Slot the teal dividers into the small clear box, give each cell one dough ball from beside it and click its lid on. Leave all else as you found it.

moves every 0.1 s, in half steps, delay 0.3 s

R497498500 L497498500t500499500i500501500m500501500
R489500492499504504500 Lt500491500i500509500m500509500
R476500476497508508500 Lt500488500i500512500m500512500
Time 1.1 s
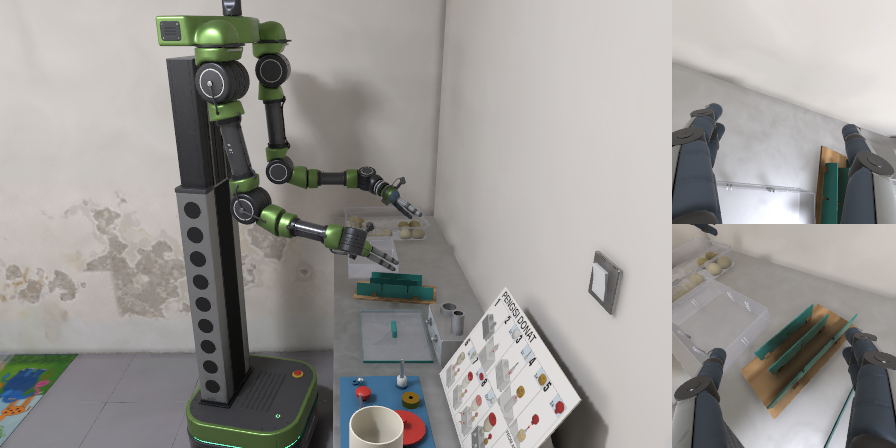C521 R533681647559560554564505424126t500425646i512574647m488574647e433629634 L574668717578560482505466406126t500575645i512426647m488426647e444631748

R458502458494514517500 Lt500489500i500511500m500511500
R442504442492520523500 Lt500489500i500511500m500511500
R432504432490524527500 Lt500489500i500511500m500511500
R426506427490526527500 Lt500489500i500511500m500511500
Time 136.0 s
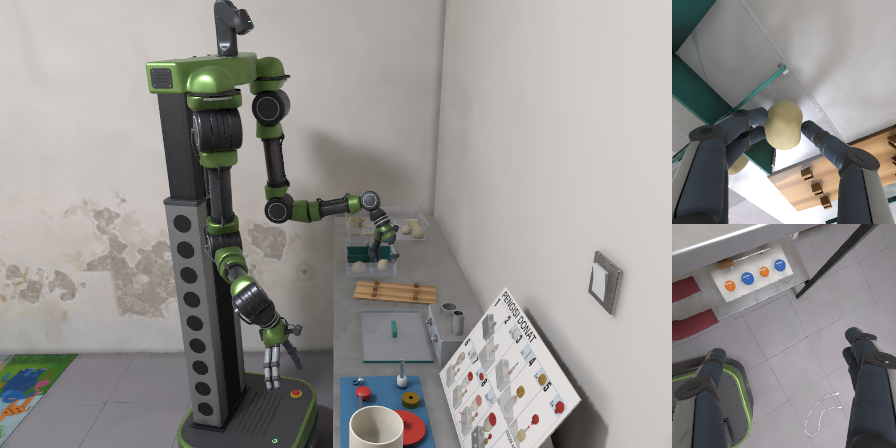C521 R464718541525591465462476411126t500425646i512574647m488574647e411658624 L544708694500600499572500430037t500528646i512474647m488473647e446659715

L497442500i500491500
L500432503
L503426520500498492500
L509430540501496482500
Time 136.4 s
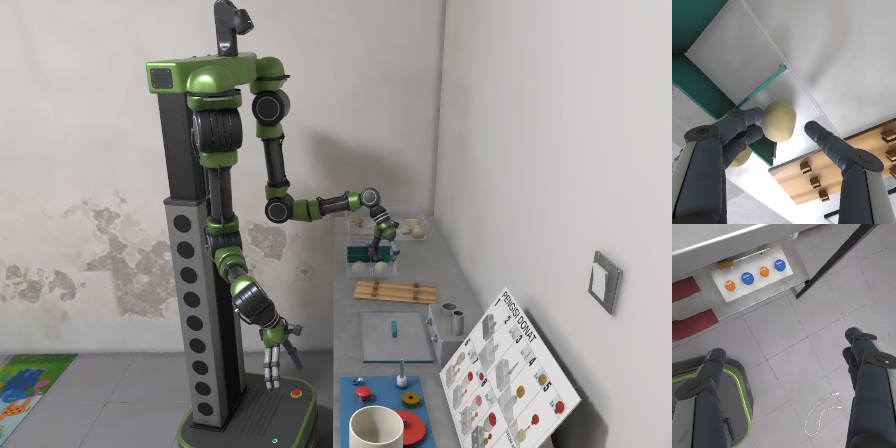C521 R464718541525591465462476411126t500425646i512574647m488574647e411658624 L544703694500600499572500431052t500535646i512467647m488466647e447659715

L514448562501496470500
L520470579500494463500
L526486599500494460500
L531494613503494460500
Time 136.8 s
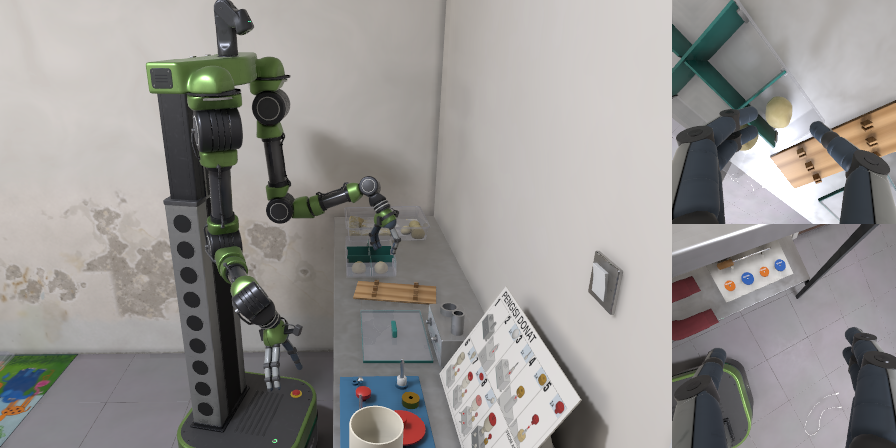C521 R465718541524591465462476410126t500425646i512574647m488574647e411658624 L545691697506600500573496431057t500538646i512463647m488463647e445659715

L536496623507494467500
L538496626508494475500
L541496629508494483500
L541498629510496487500
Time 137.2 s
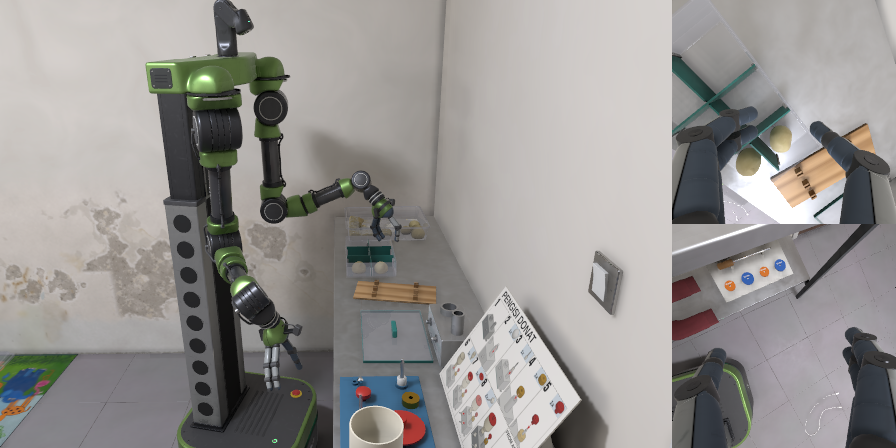C521 R464718541525591465462476411126t500425646i512574647m488574647e411658624 L550688714528596500572480434057t500538646i512463647m488463647e439659714

L540500630510496493500
L540500630511496494500
L541498629511498497500
L541498629513498499500
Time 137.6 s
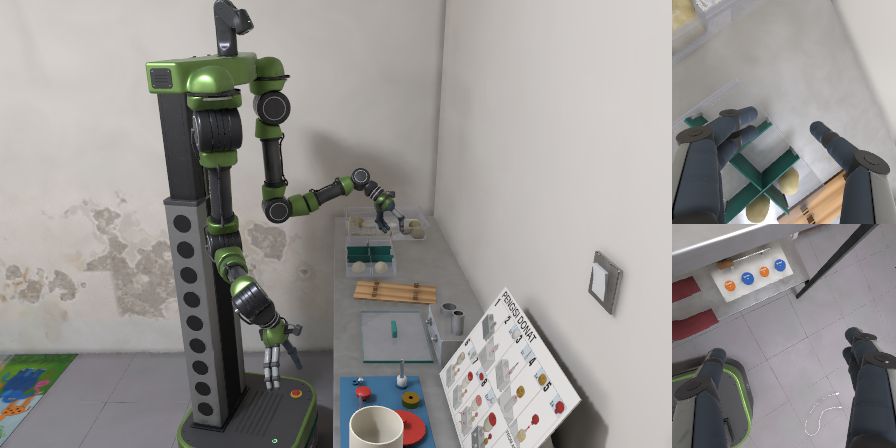C521 R464718541525591465462476410126t500425646i512574647m488574647e411658624 L558688735537593506571475434057t500538646i512463647m488463647e446659716

L541500629513498499500
L540502627513498499500
L540504627513500499500
L540504627513500499500
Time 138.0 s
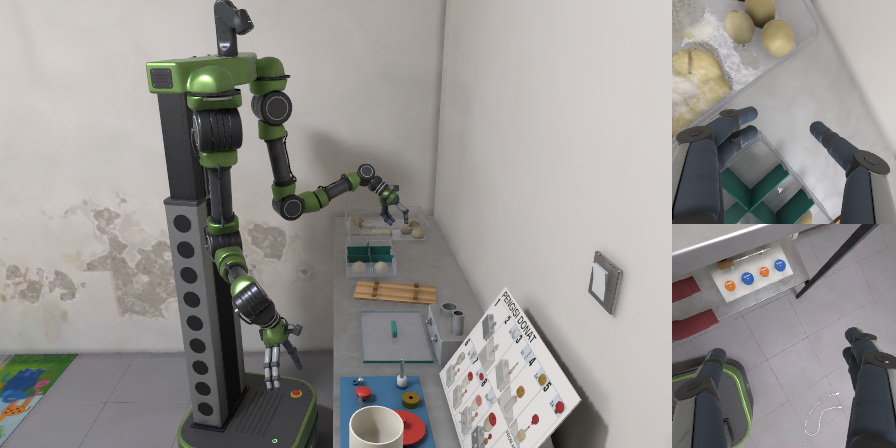C521 R464718541525591465462476410126t500425646i512574647m488574647e411658624 L565688757539592512572478434057t500538646i512463647m488463647e458658723

L540508627511502500500
L540514624511502500500
L541530612511504500500
L544544595
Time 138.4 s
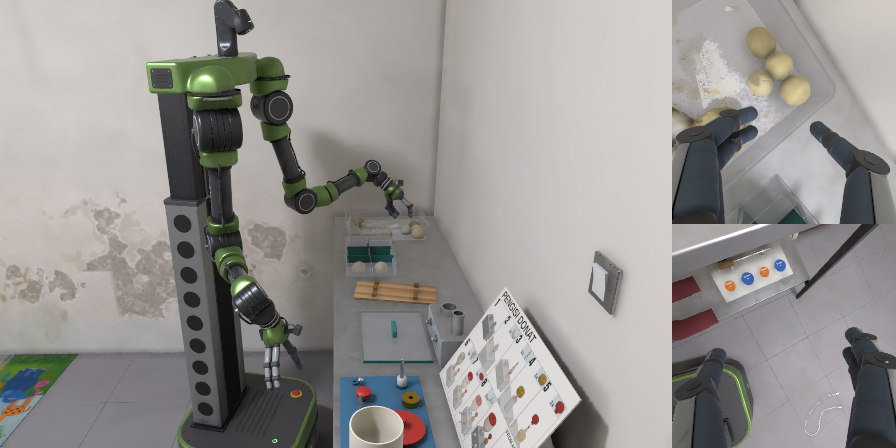C521 R464718541525591465462476411126t500425646i512574647m488574647e411658624 L572689779539590518572482433057t500538646i512463647m488463647e469654733

L540554568506502500500
L533552544
L521542524503500500500
L514528511
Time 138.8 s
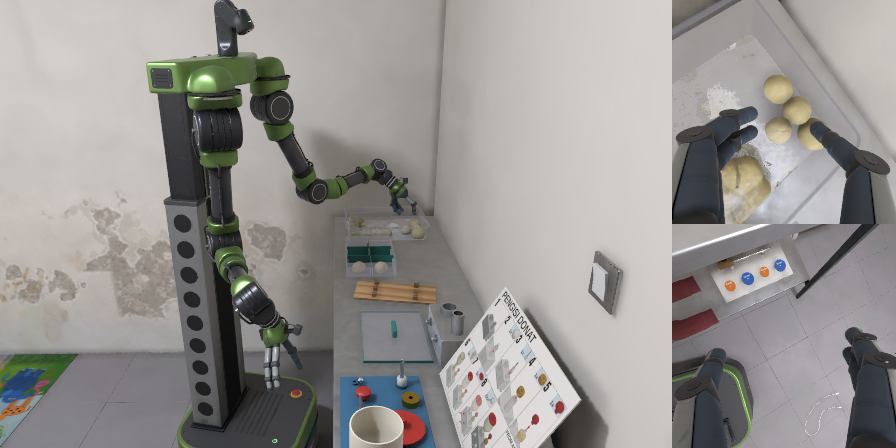C521 R464718541525591465462476411126t500425646i512574647m488574647e411658624 L579695797539589522570486430057t500538646i512463647m488463647e479647744

L507516504
L503508500
hold
hold
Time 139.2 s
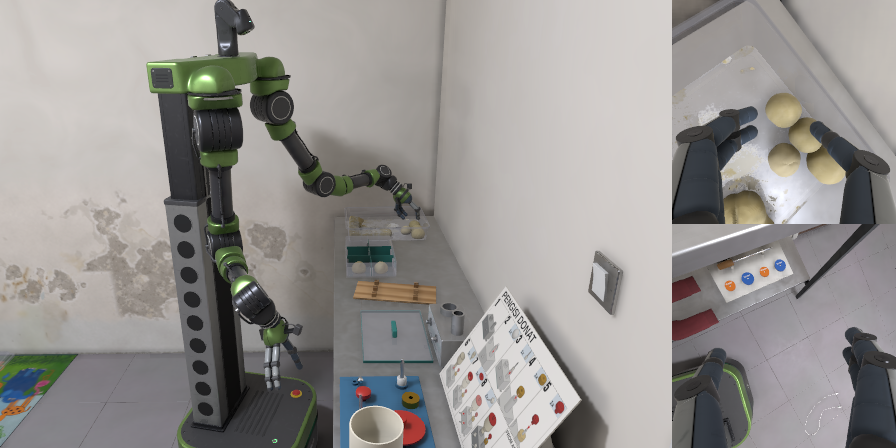C521 R465718541524591465462476411126t500425646i512574647m488574647e411658624 L584702802539589523570487430057t500538646i512463647m488463647e483644747

L499498499
hold
hold
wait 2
L497496497
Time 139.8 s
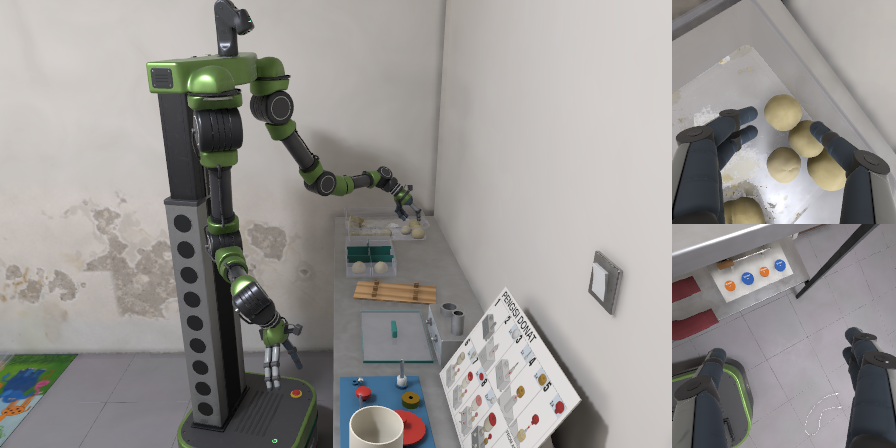C521 R464718541524591465462476411126t500425646i512574647m488574647e411658624 L584703802539589523570487430057t500538646i512463647m488463647e483644748

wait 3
L501514504
L507530510
L510540513
L511536511
L508528506
L507518504
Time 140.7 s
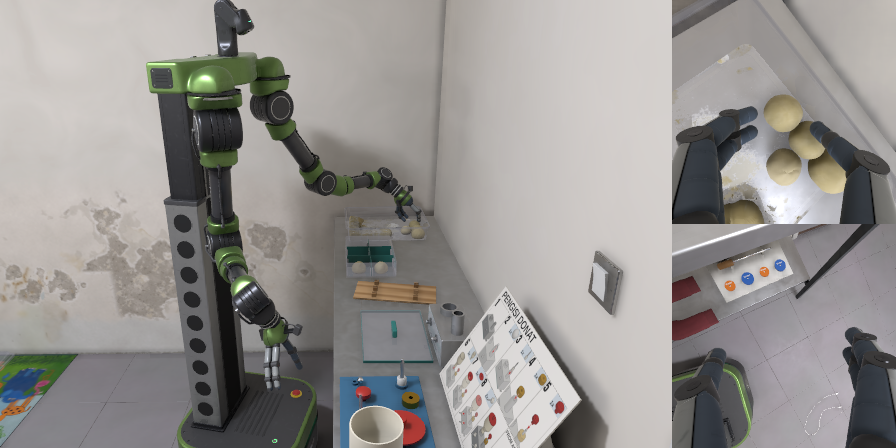C521 R464718541525591465462476411126t500425646i512574647m488574647e411658624 L585706803539589523570487430057t500538646i512463647m488463647e485642749

L503510500
L501504501
Lt500501500
hold
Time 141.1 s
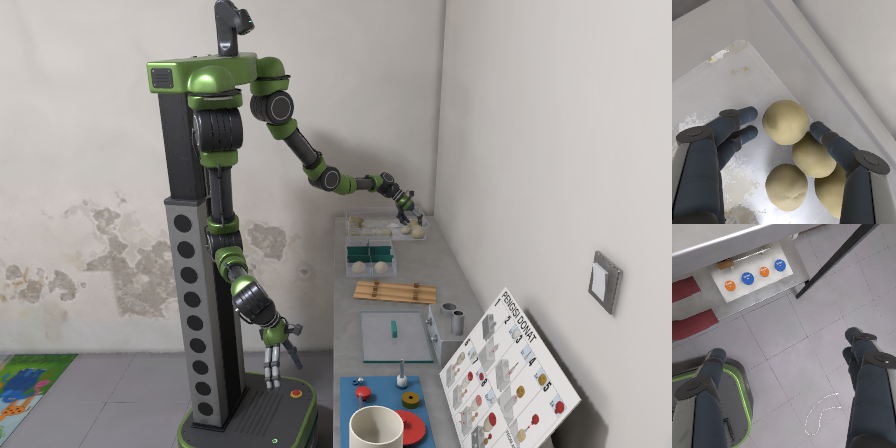C521 R465718541524591465462476411126t500425646i512574647m488574647e411658624 L587711804539589523570487430057t500538646i512463647m488463647e488640751

Lm500499500
hold
hold
Lt500492500i500509500m500508501
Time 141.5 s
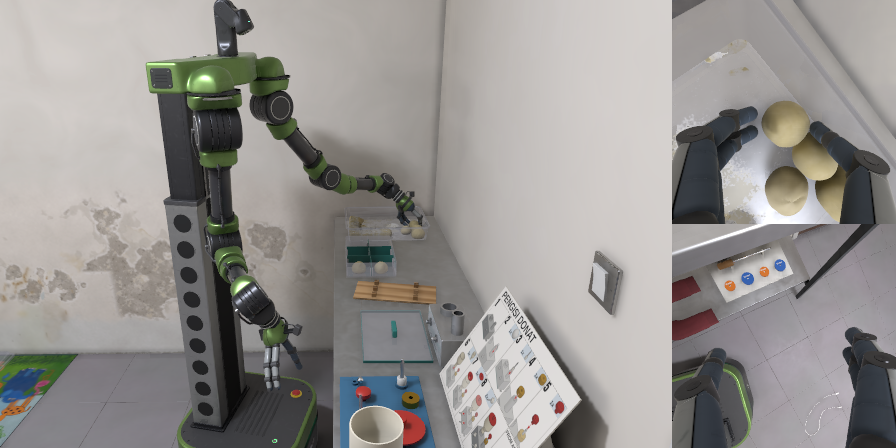C521 R464718541525591465462476411126t500425646i512574647m488574647e411658624 L587711804539589523570487430057t500537646i512463647m488464646e488639752

Lt500495500i500511500m500510501
Lt500495500i500505500m500505500
Lt500495500i500505500m500505500
hold
Lt500498499i500503499m500502499
Lt500494499i500506499m500505499
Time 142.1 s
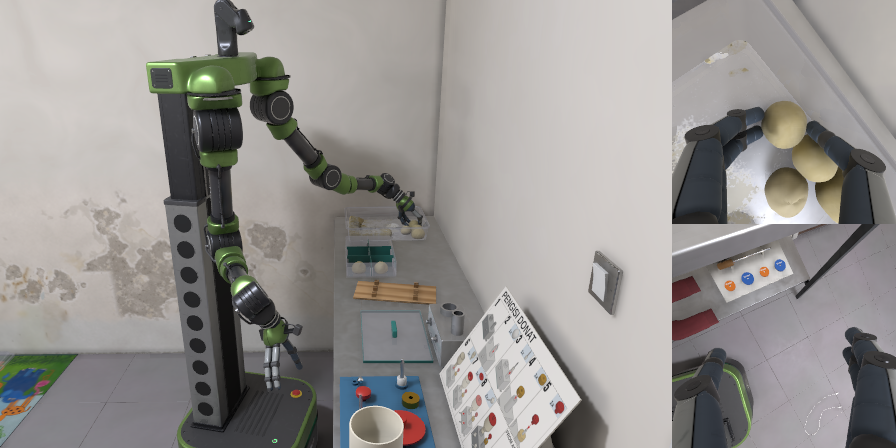C521 R464718541524591465462476411126t500425646i512574647m488574647e411658624 L587711804539589523570487430043t500531646i512472647m488471647e488639752

Lt500490497i500508498m500508498
L499492499
L499480499t500493499m500506499
L499462499t500496500i500504500m500504500
L499444499
L499434499t500497500
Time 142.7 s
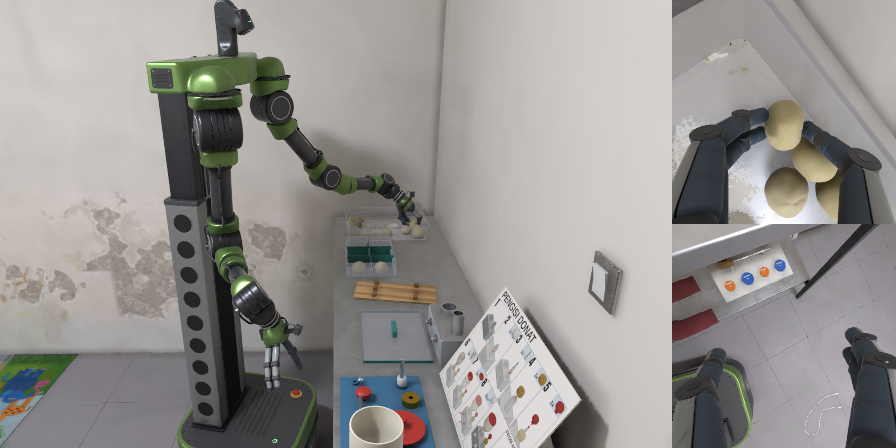C521 R465718541524591465462476411126t500425646i512574647m488574647e411658624 L587711804539589523570487430033t500526644i512476646m488475646e488639751

L497438500i500503499
L496452499
L497468500t500498500m500502500
L499478499i500502500
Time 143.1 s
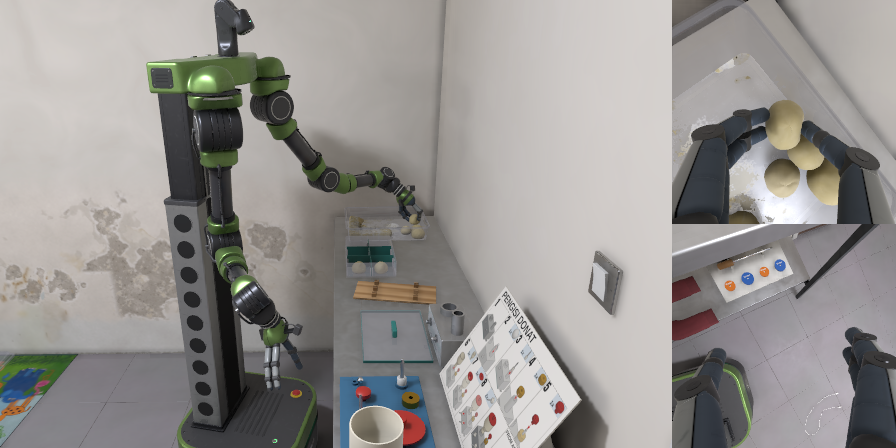C521 R464718541524591465462476411126t500425646i512574647m488574647e411658624 L587702804539589523570487430034t500527645i512476647m488475646e486641750

L499486499i500501500
L499490499t500498500
hold
hold
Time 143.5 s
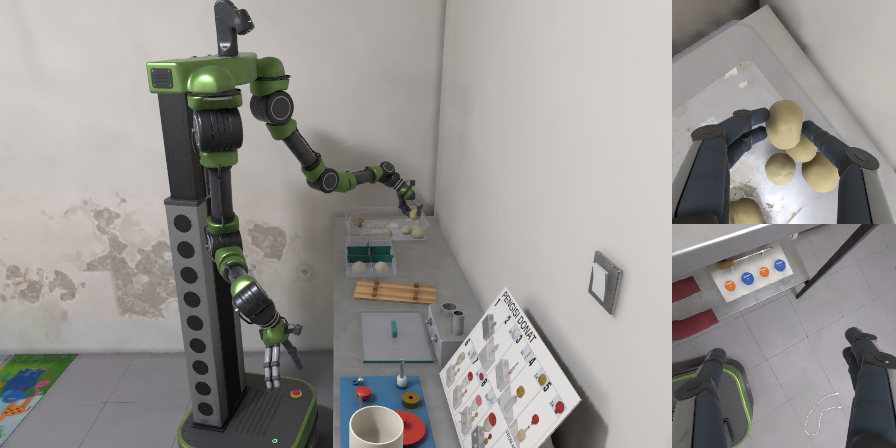C521 R464718541524591465462476411126t500425646i512574647m488574647e411658624 L587698804539589523570487430034t500527646i512476647m488475647e486642750

Lt500498499
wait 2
L492470492
L482446479
L463428452499498499500
L442434425494496500500
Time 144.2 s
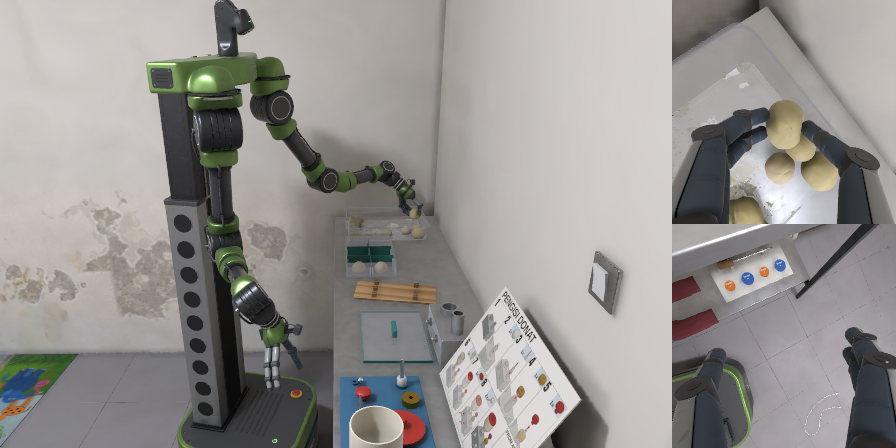C521 R464718541524591465462476411126t500425646i512574647m488574647e411658624 L587697804539589523570487430034t500527646i512476647m488475647e486642750

L426450401492494500500
L418470390490494501500
L415486384490494501500
L414492386490496501500
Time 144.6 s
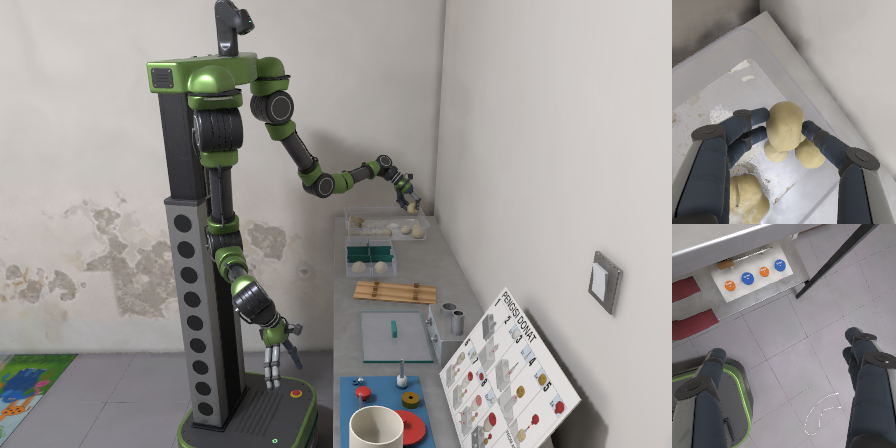C521 R464718541524591465462476411126t500425646i512574647m488574647e411658624 L581687796539589522571486431034t500527645i512476647m488476647e477649741

L414496386490498501500
L414496386490498501500t500499500
L412498384489500503500
L412498384490500504500
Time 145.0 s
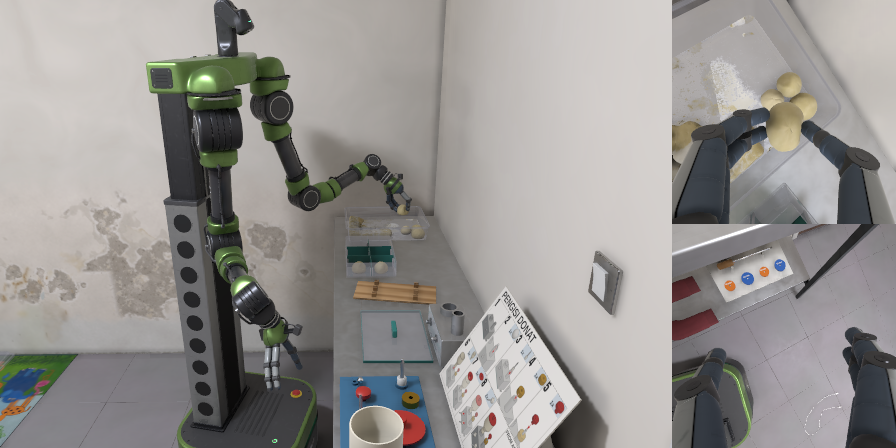C521 R464718541524591465462476411126t500425646i512574647m488574647e411658624 L567684777538591519574483435034t500527645i512476647m488476647e462656728

L414500386490500507500m500501500
L414500386490500510500
L415502387489502514500
L415502387489504520500
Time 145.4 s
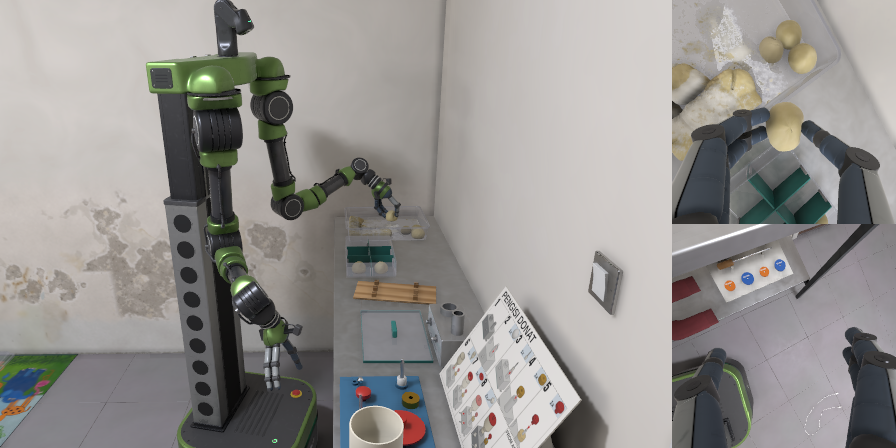C521 R464718541524591465462476411126t500425646i512574647m488574647e411658624 L552684758536592514574480436034t500528646i512476647m488476647e446659717

L418504390490506527500
L421504393492506534500
L428506403492508540500
L436510411492508542500
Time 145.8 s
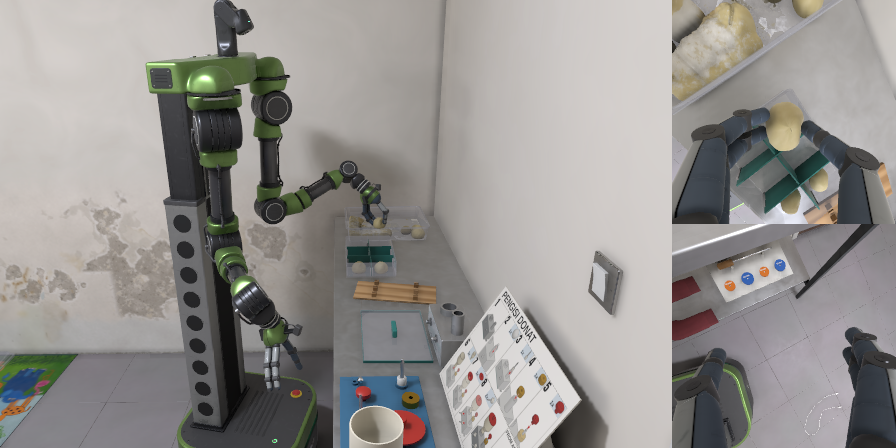C521 R464718541524591465462476411126t500425646i512574647m488574647e411658624 L538685738528596508575483436035t500528646i512476647m488475647e433659711

L446518427492508540500
L457524441493506533500
L472528463494504520500
L484526482496502510500
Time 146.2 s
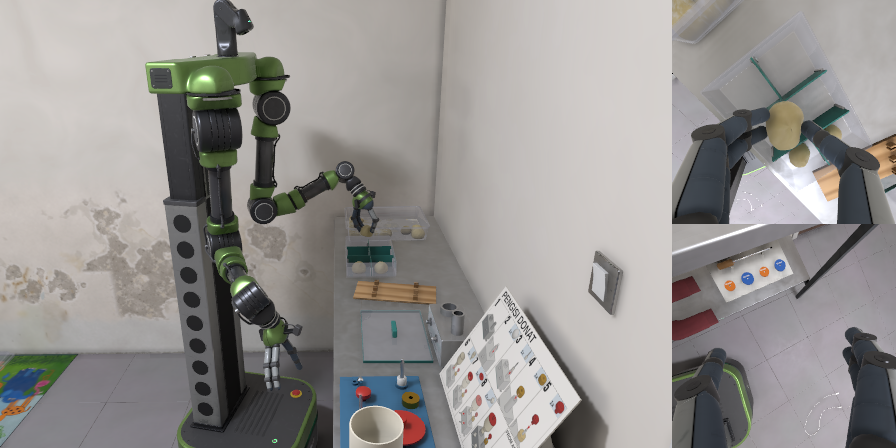C521 R464718541525591465462476411126t500425646i512574647m488574647e411658624 L526686722507600503575497433035t500528646i512476647m488475647e430658712

L493520493499502504500
L497514497
hold
hold
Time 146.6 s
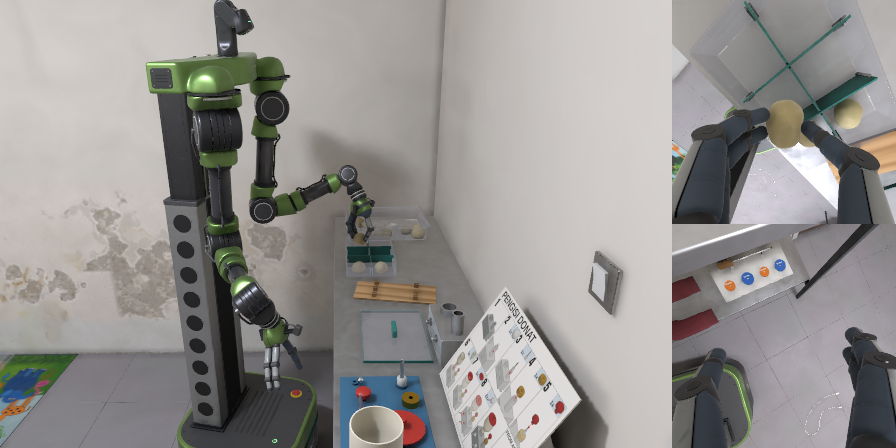C521 R464718541525591465462476411126t500425646i512574647m488574647e411658624 L521691716495600500573504432035t500528646i512476647m488475647e430658713

L499500501
hold
hold
hold
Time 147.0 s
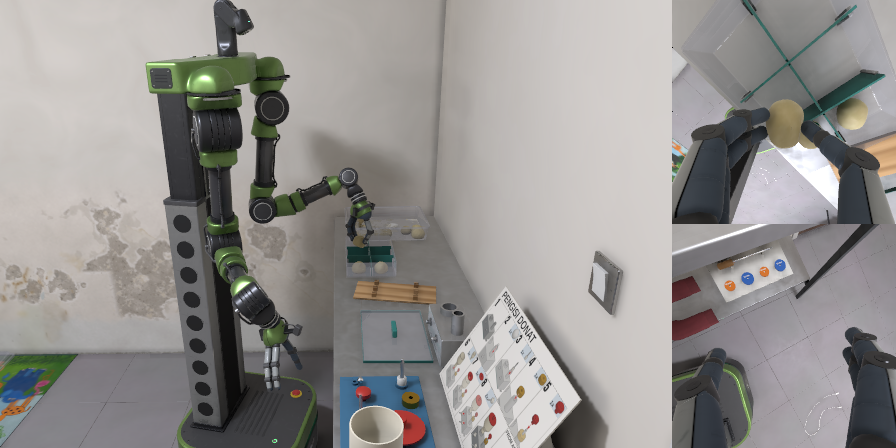C521 R464718541525591465462476411126t500425646i512574647m488574647e411658624 L521692715495600501573504431035t500528646i512476647m488475647e430658713

hold
L499500501
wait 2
L500526500
L500554500
L499574499
L499576499499500499500
L499560499
L500542500
